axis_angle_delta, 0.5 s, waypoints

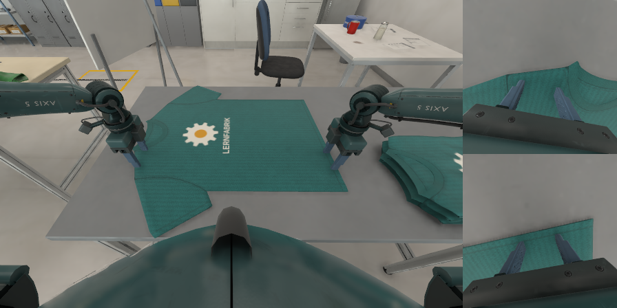R 474 -324 826, -1 1 -100, -100 1 1, 60. L 478 295 834, 0 0 -100, 100 -1 0, 60. Base. Head 0 49. Camera 108 0 1262, 66 0 -75, 0 -100 0

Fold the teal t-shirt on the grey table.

right position: 0.0 -0.1 -1.2; rotation: -0.03 -0.99 0.12 0.1
left position: 0.0 0.0 -1.2; rotation: -0.10 -0.99 -0.11 0.1
base: 0.0 0.0 0.0
